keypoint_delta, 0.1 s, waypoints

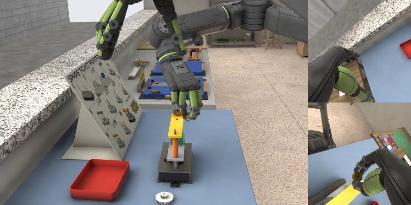R 77 326 839, 1 100 0, 43 -1 -90, 17, tips 14 29 124, 23 61 125, 6 62 125, -10 43 56, -22 41 51. L -19 104 554, 0 100 0, 100 0 -5, 96, tips 15 12 123, 21 -106 124, 4 -106 125, -13 -107 122, -28 -104 102. Base. Camera 513, -1 33 94, 100 3 0

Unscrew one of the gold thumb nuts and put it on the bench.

R518502506520500486476501509t501514496i499493498m500493497r500500500l501499501 L500500500500500500500500500 B500500500
